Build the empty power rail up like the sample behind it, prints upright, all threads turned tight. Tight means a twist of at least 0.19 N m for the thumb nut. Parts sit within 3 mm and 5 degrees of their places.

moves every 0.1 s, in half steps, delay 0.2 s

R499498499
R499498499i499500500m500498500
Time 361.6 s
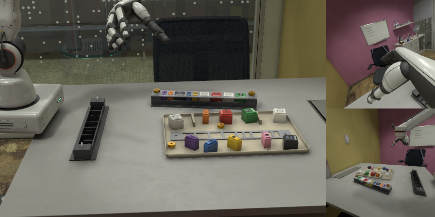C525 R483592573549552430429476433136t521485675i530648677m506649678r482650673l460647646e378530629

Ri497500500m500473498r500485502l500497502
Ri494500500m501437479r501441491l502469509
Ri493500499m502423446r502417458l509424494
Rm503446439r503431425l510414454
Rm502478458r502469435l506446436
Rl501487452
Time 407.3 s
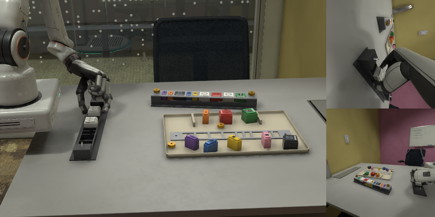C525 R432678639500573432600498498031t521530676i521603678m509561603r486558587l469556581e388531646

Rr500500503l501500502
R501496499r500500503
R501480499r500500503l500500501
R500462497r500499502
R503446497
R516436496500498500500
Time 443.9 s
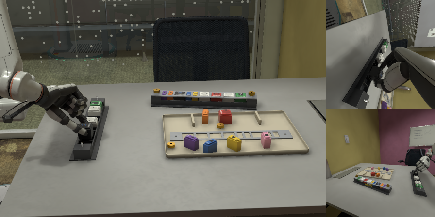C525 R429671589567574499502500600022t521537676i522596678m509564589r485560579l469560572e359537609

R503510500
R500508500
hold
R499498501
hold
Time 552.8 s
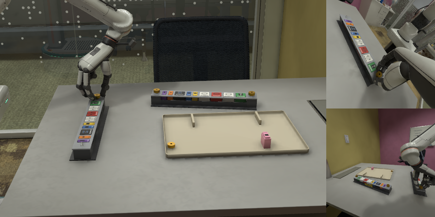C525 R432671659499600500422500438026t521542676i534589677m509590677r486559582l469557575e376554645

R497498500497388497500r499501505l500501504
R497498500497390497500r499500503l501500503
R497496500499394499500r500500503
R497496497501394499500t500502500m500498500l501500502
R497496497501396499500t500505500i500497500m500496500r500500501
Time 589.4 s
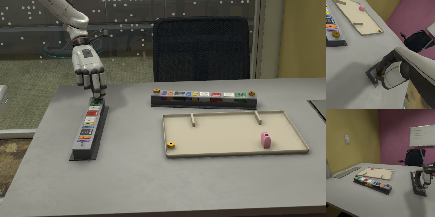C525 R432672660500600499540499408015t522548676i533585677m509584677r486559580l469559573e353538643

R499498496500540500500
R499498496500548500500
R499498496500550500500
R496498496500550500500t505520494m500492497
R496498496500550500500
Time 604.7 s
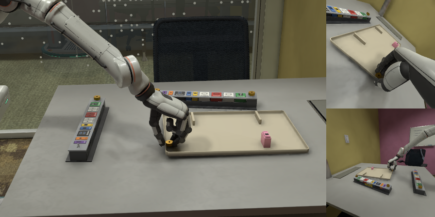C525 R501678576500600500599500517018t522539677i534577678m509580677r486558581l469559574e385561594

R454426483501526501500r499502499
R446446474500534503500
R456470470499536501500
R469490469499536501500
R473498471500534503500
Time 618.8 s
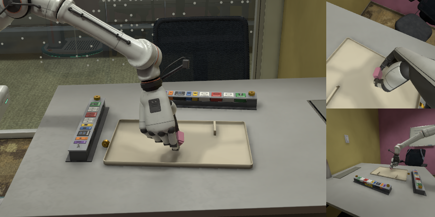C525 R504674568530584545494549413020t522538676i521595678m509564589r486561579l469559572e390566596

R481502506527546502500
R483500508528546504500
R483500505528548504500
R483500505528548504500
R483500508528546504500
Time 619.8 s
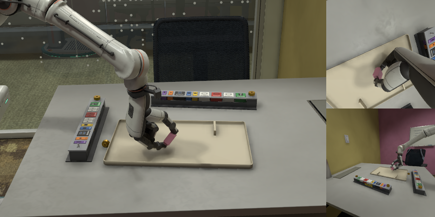C525 R498674571569563536437577486020t522538676i521595678m509564589r486561579l469559572e386563591

R486498508529546508500
R487498509531544510500
R487500509532544511500
R487500509534544510500
R487498509534542510500
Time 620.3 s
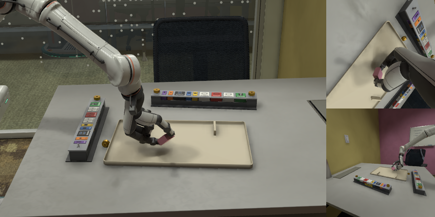C525 R495674572577561520437568537020t522538676i521595678m509564589r486561579l469559572e384561589

R490496510532542511500
R490498510533542513500
R493498510535540511500
R493500510538540511500
R494502508536540513500
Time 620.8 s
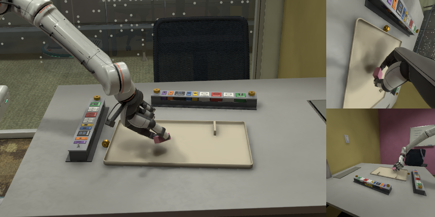C525 R492675574575566507455543578020t522538676i521595678m509564589r486561579l469559572e382561586

R495502507535538511500
R495504507534534510500
R497512506525526507500
R497518503518518505500
R497522503510508502500
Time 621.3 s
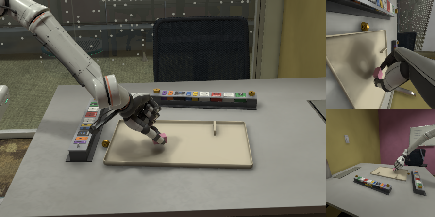C525 R491676576568573503487509599020t522538676i521595678m509564589r486561579l469559572e381562583

R496524501
R499514501
hold
hold
hold
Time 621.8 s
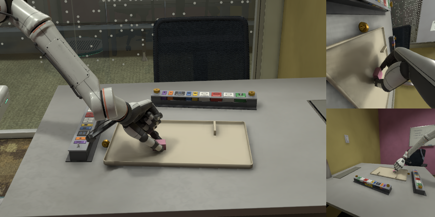C525 R490682576567574504495500600020t522538676i521595678m509564589r486561579l469559572e383566581

Rt500507499i501493499
Rt501500500i500499500
Rt500499500i500501500
Rt500499500i500501500
Rt500498500i500502500
Rt500497500i500503500
Rt500493500i500507500m500498506r500498505l501498504
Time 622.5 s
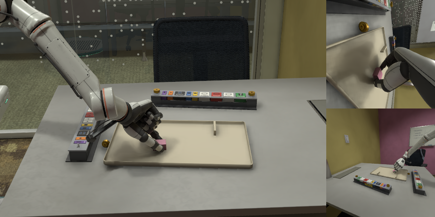C525 R491682576567574504495500600023t522536677i521597678m509564589r486561579l469559572e383566581

Ri500505500m500497510l500498504
Rm500497511r500496506l501497508
Rt500499500m500500509r500498507
Rm500502505r500499506l501500504
Rm500500503r500501505l501500502
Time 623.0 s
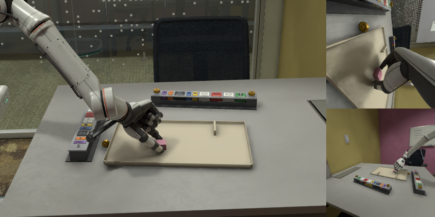C525 R491682576567574504495500600031t522529677i521603678m509561599r486558585l469557577e383566581

Rm500500502r500500503l500500503
Rr500500503
Rl500500502
hold
hold
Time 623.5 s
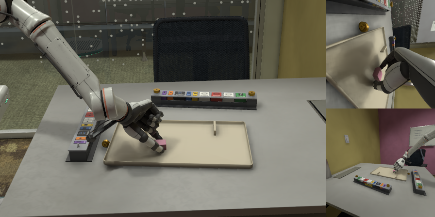C525 R491682576567574504495500600032t522529677i521604678m509561605r486557593l469556584e383566581

R497480500
R496462501t500499500i500501500
R493452504494494500500
R487454507486486499500i500501500
R478468509477474499500t500499500
R470486512469462499500
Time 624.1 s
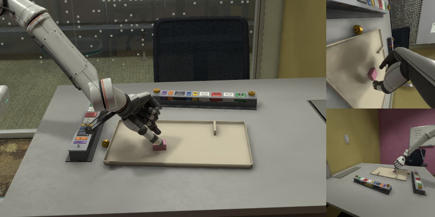C525 R489674577567574504491503600033t522529677i521605678m509562605r486557594l469556584e381562582

R466496510466456499500
R466494507466454499500
R467496506467456500500
R469494504467454500500
R472496502469454499500
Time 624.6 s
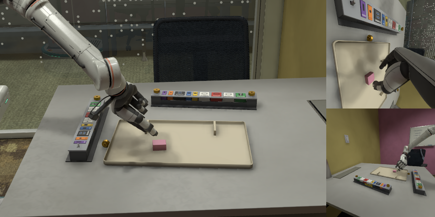C525 R481671579567574507457531585034t521528677i521605678m509562605r486557594l469556584e377555588

R473494498472452499500
R475496496472452499500
R476496495470452500500
R479496495473452500500
R480496494473450500500
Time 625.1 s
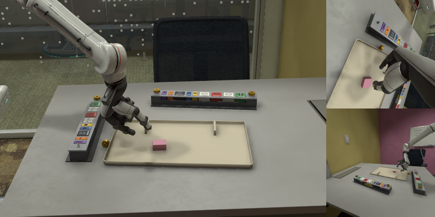C525 R474670579564575515428552547034t521528677i521605678m509562605r486557594l469556584e375551593

R483496491474450502500
R485494492476452503500
R488496492476452501500
R486496491476450501500
R489496491476450503500
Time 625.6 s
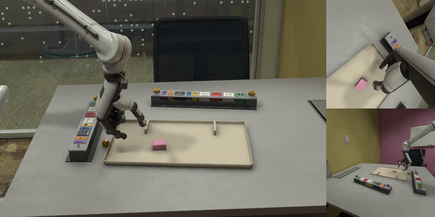C525 R469669577554580525418557496034t521528677i521605678m509562605r486557594l469556584e374549597

R493494490477448505500
R497496491479450506500
R497496491477450505500
R497496491479448503500
R497496491480448505500
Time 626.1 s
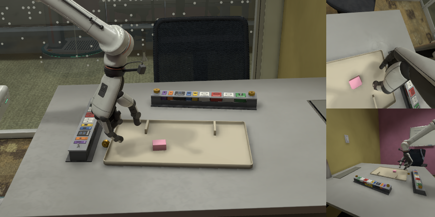C525 R466668575538587531430549447034t521528677i521605678m509562605r486557594l469556584e374548601

R500498492479450506500
R507498493479450506500
R509498495480450508500
R507498493478450509500
R507498496478450509500
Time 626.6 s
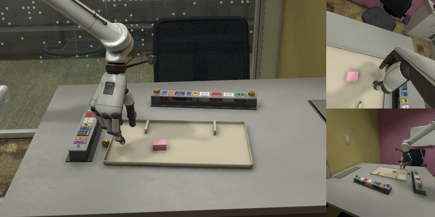C525 R466668572517594528464532413034t521528677i521605678m509562605r486557594l469556584e373547605

R509498497478450509500
R511500498478450509500
R516500499480450511500
R517502501480452511500
R517502501478452512500
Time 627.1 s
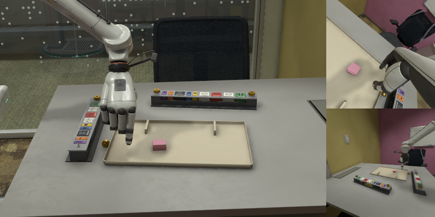C525 R468669570497599512508512401034t521528677i521605678m509562605r486557594l469556584e374547608

R517502503478452512500
R518502505478452512500
R521504508477452510500
R522504509477452510500
R522502509477452513500
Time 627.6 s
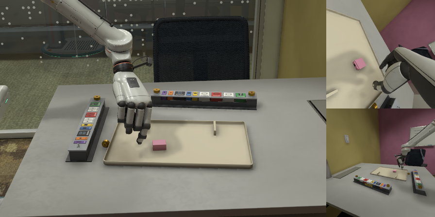C525 R473669569484598487552497415034t521528677i521605678m509562605r486557594l469556584e376548611

R524502511477452513500
R525504515475454512500
R525506518474456513500
R526506519474454513500
R526506519474454513500
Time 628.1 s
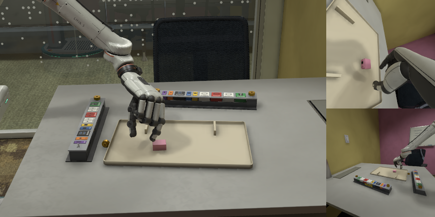C525 R480670571484589458585491448034t521528677i521605678m509562605r486557594l469556584e378549614

R526504522475458512500
R525506524477460510500
R525506524477462510500
R522508523478466509500
R515512516484476506500
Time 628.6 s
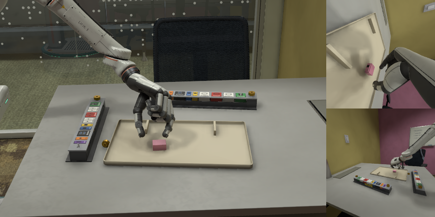C525 R488671576495574433599496488034t521528677i521605678m509562605r486557594l469556584e381552618

R507518507491484503500
R503512503
R500502500500498500500
hold
hold
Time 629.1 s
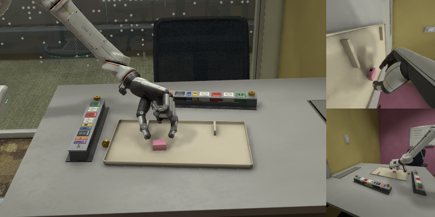C525 R492674579504566425600500505034t521528677i521605678m509562605r486557594l469556584e383554619

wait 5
R499510499500502500500
R497522497500504500500
R496528498
R497524500501502499500
R497520500
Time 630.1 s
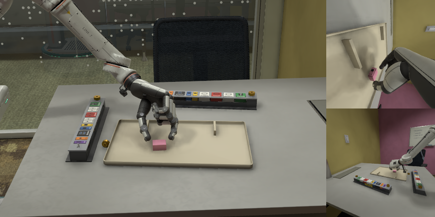C525 R492677578502566425600501504034t521528677i521605678m509562605r486557594l469556584e385556619

R499514499500502500500
R499506499
hold
hold
Rt500503500i500496500
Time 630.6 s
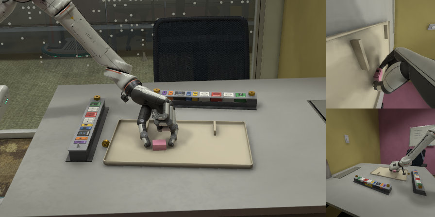C525 R492682578501567426600500502034t521528677i521605678m509562605r486557594l469556584e387559620

Rt500505500i500494500
Rt500505500i500494500
Rt500505500i500493500
Rt500504500i500493500
Rt500504500i500493500
Rt500503499i500495498
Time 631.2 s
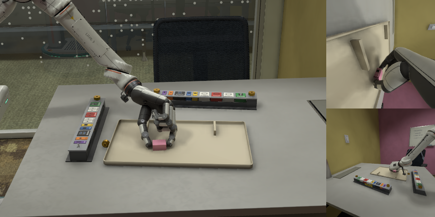C525 R492682578501567426600500502025t522533677i522598679m509562605r486557594l469556584e387559620

Rt500510498i501489497m500500497r500500497l501500497
Rt501517496i502484495m500500495r500500496l501501496
Rt501518496i502484496r500500496
Rt501519496i502483496m500500495r500500496l501501496
Rm500500496r500500496
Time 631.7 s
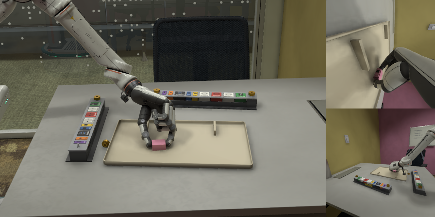C525 R492682578501567426600500502023t521534677i521595678m509562602r486557591l470556582e387559620

Rm500500496r500501496l501501497
Rm500500496r500501496l500501497
Rm500500496r500501496l500501497
R500496500m500500496r499501496l500501497
R500480500m500501496r499501497l500501497
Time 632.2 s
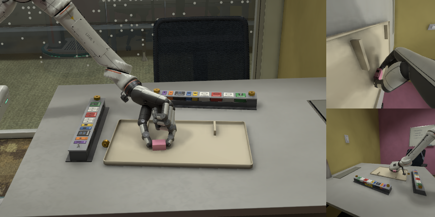C525 R492682578501567426600500502022t521535676i521595678m510562595r486558585l470558577e387559620

R500462500
R501448499501502499500m500502498r500502498
R506446495507508499500
R520458487517518501500
R532476481527528500500
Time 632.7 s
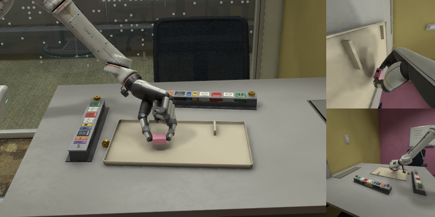C525 R492675578501567426600500501022t521535676i521595678m510563590r486559581l469559573e384556619

R538486479531536496500
R536488480534538493500
R533490480536538489500
R529492478536540486500
R525494480535540484500
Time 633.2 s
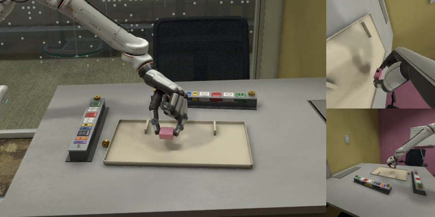C525 R499669575486583446597500475023t521535676i521595678m510564589r486560580l469559573e387559616

R523494481532538481500
R523494481529538478500
R521496481528538477500
R521496481526538476500
R519496482525538474500
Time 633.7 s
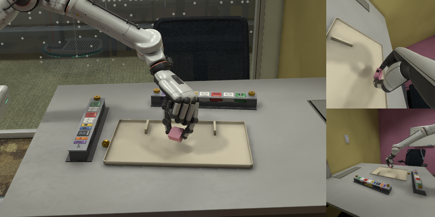C525 R507669571486597481580500440023t521535676i521595678m510564589r486560580l469559573e391565609

R518498484522538471500
R516498485520538468500
R515498486517538468500
R515500486515538469500
R516500491514536471500
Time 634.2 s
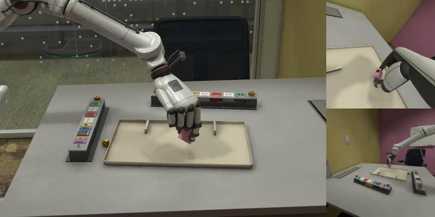C525 R514669568510599506553499415023t521535676i521595678m510564589r486560580l469559573e391565605

R514502492510532472500
R514502492507530472500
R514504492505530473500
R517504492504530472500
R519506494503530470500
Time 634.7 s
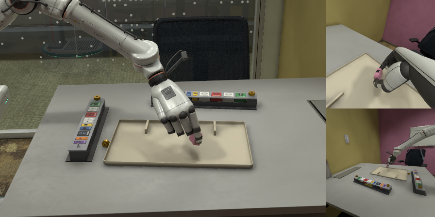C525 R520669565540591509523500403023t521535676i521595678m510564589r486560580l469559573e391566605

R521508494501530472500
R523512492500530473500
R516526494499522479500
R506538497499512490500
R500536500499504496500
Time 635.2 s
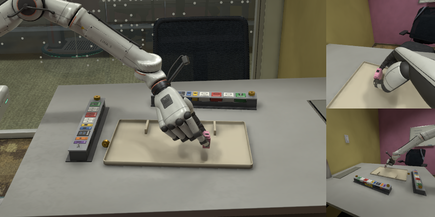C525 R527671562563578496495499400023t521535676i521595678m510564589r486560580l469559573e396572608

R499526501
R497512500
hold
hold
Rt500513497i502486497
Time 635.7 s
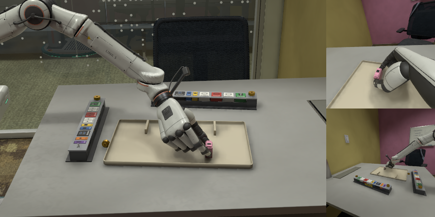C525 R529679562566574493490499401023t521535676i521595678m510564589r486560580l469559573e399579609

Rt500504499i501495499
Rt500499500i500501500
Rt500499500i500501500
Rt500499500i500502500
Rt500498500i500502500
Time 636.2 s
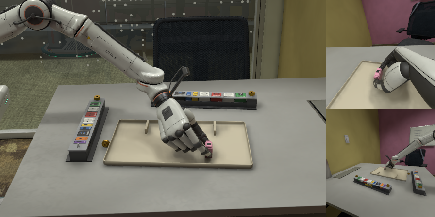C525 R529679561566575493490499401025t521534677i521597678m510564589r486560580l469559573e399579609

Rt500495500i500507500m500499502r500499502l500499502
Rt500493500i500508500m500499508r500498506l500498505
Rt500496500i500506500m499497511r500499505l500498504
Rt501499500m499498510r500498509l501498507
Rm499500507r500499507l501499506
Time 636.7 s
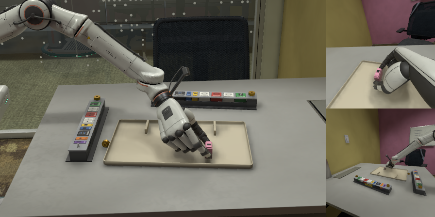C525 R529679561566575493490499401035t521528677i521605678m510563595r486558584l469557576e399579609

Ri501499500m500500503r500499506l501499506
Rm500501503r500500503
hold
hold
R500478500m500500501
R497456500t500503500i500496499r500500501
